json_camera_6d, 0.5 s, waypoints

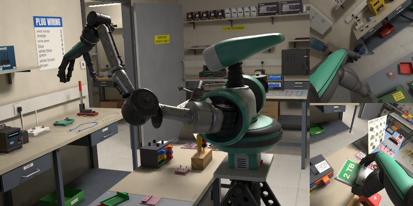R 197 79 2253, -21 96 19, 6 -18 98, 64, tips 16 8 125, 23 87 125, 6 87 125, -10 43 56, -22 42 51. L -263 -87 1349, 6 98 18, 92 2 -40, 96, tips 15 12 123, 21 -106 124, 4 -106 125, -13 -107 122, -28 -104 102. Base. Camera 763, -6 -98 -18
{"right": {"position": [0.197, 0.079, 2.253], "rotation": [-0.976, -0.215, 0.023, 0.063, -0.182, 0.981], "gripper": 0.064, "thumb": [0.016, 0.008, 0.125], "index": [0.023, 0.087, 0.125], "middle": [0.006, 0.087, 0.125], "ring": [-0.010, 0.043, 0.056], "little": [-0.022, 0.042, 0.051]}, "left": {"position": [-0.263, -0.087, 1.349], "rotation": [0.397, -0.187, 0.899, 0.916, 0.019, -0.400], "gripper": 0.096, "thumb": [0.015, 0.012, 0.123], "index": [0.021, -0.106, 0.124], "middle": [0.004, -0.106, 0.125], "ring": [-0.013, -0.107, 0.122], "little": [-0.028, -0.104, 0.102]}, "base": [0.000, 0.000, 0.000]}

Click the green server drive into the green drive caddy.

{"right": {"position": [0.154, 0.085, 2.229], "rotation": [-0.977, -0.210, -0.045, -0.007, -0.177, 0.984], "gripper": 0.049, "thumb": [0.018, 0.047, 0.116], "index": [0.022, 0.063, 0.123], "middle": [0.006, 0.068, 0.122], "ring": [-0.010, 0.043, 0.056], "little": [-0.021, 0.041, 0.052]}, "left": {"position": [-0.263, -0.086, 1.348], "rotation": [0.397, -0.188, 0.898, 0.916, 0.019, -0.400], "gripper": 0.096, "thumb": [0.015, 0.012, 0.123], "index": [0.021, -0.106, 0.124], "middle": [0.004, -0.106, 0.125], "ring": [-0.013, -0.107, 0.122], "little": [-0.028, -0.104, 0.102]}, "base": [0.000, 0.000, 0.000]}
